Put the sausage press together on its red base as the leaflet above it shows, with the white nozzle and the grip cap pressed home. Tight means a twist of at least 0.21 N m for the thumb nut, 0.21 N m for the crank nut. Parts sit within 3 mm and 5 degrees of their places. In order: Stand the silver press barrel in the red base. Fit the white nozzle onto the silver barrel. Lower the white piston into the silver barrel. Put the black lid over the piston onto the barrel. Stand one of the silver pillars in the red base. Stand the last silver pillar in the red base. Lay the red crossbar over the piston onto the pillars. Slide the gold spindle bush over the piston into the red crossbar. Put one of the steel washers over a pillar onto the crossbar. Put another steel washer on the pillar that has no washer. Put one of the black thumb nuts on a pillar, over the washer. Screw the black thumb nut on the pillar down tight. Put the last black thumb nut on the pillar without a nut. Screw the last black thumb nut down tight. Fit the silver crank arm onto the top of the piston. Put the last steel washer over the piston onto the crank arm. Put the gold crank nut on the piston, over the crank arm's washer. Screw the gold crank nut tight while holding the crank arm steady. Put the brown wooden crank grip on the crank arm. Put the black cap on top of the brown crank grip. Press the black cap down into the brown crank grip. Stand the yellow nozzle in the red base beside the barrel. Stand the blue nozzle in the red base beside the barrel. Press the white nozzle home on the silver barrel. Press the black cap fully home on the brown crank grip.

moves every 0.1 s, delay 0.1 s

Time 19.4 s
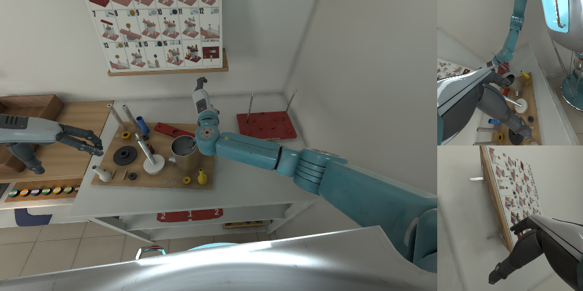C555 R492604376528550582455431557096t515488623i521606624m504606625e557588294 L418582297500600500411500454096t515512623i524395624m506394625e366537224 E493555

B504502429
B504503427
B504503426
B504502427
B504502431
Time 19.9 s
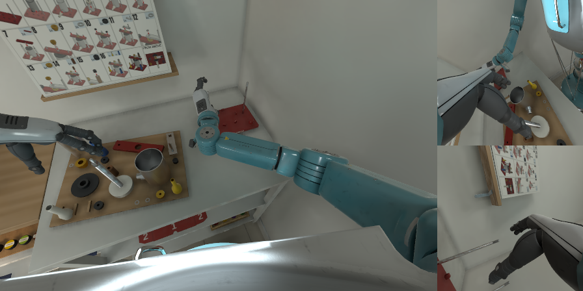C555 R492604376528550582455431557096t515488623i521606624m504606625e557588294 L418582297500600500411500454096t515512623i524395624m506394625e366537224 E493555

B504502437
B504502445
B503502454
B502501464
B501500475
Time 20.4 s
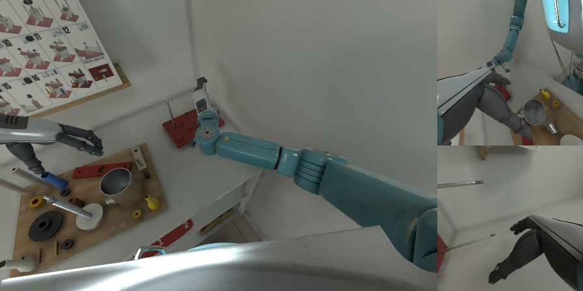C555 R492604376528550582455431557096t515488623i521606624m504606625e557588294 L418582297500600500411500454096t515512623i524395624m506394625e366537224 E493555

B500500488
hold
hold
hold
hold
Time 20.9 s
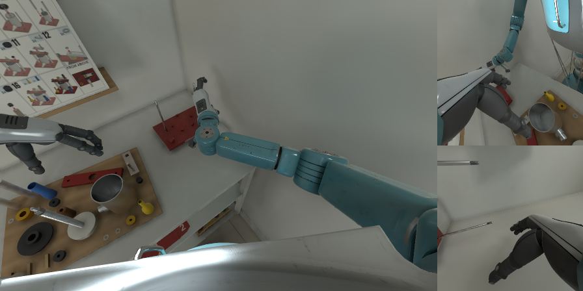C554 R492604376528550582455431557096t515488623i521606624m504606625e557588294 L418582297500600500411500454096t515512623i524395624m506394625e366537224 E493555

hold
hold
hold
R500503500e499507496 L500503500
R500509500e496520489 L500509500e500509501
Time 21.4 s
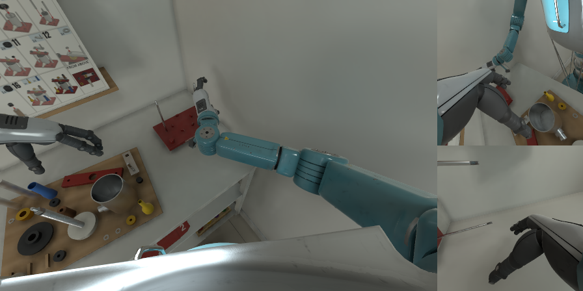C554 R492604376528549582455431557096t515488623i521606624m504606625e557588294 L418582297500600500411500454096t515512623i524395624m506394625e366537224 E493555

R500517500e493533484 L500516500e500517501
R499524500e492538483 L500523500e500521501
R500529500e491538484 L500528501e500522501
R500525500500500500500e493534487 L500525501e499521501
R500522500e494531490 L500522500e499519500
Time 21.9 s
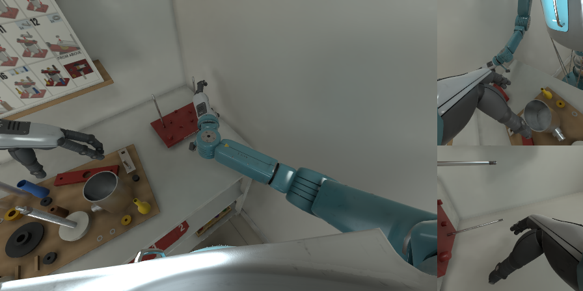C555 R492607374528550582455432557096t515488623i521606624m504606625e554594284 L419584295500600500411500454096t515512623i524395624m506394625e366536222 E493555

R499520500e494529492 L500520500e499518500
R500521500e494529491 L500521500e499518500
R500520500e493529490 L500521500e499517500
R500518500e492529489 L500518499e500515500
R500511500e492527490 L500512499e500512499
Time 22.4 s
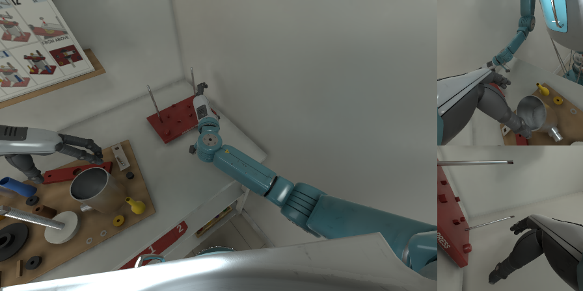C555 R493606371528550582455432557096t515488623i521606624m504606625e551599276 L419584292500600500411500454096t515512623i524395624m506394625e366535220 E493555

R500503499501500500500e492516491
Re495505494
hold
R500502500 L500501500
hold
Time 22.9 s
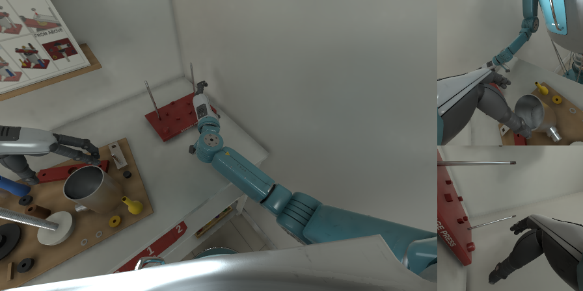C554 R493604370528549582455431557096t515488623i521606624m504606625e548602271 L419582291500600500411500454096t515512623i524395624m506394625e366534218 E493555

E503499
E521492
E551480
E583467
E602460
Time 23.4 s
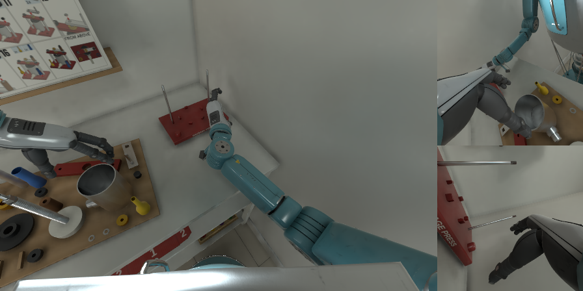C553 R505605370535549580460431560096t515488623i521606624m504606625e552603267 L424583297500600500408500462096t515512623i524395624m506394625e366535229 E498553

E603460
E584467
E551480
hold
hold
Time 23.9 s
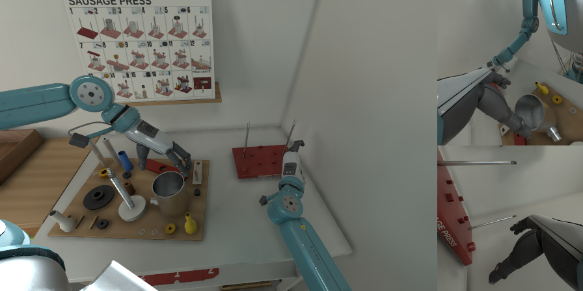C542 R570609350568549554492431572096t515488623i521606624m504606625e563607237 L465587323500600500400500509096t515512623i524395624m506394625e381539290 E525542

hold
hold
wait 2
L500502500500504500500
L500504500500510500500
L499507501500518500500
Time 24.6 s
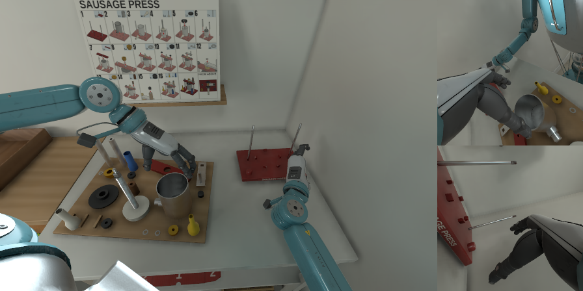C541 R573609348569549552494431572096t515488623i521606624m504606625e564607235 L468588324500600500401500514096t515512623i524395624m506394625e383540293 E527541

L499509501500525500500
L500511501500529500500
L500512501500530500500
L499512501500530501500
L499512501500530501500
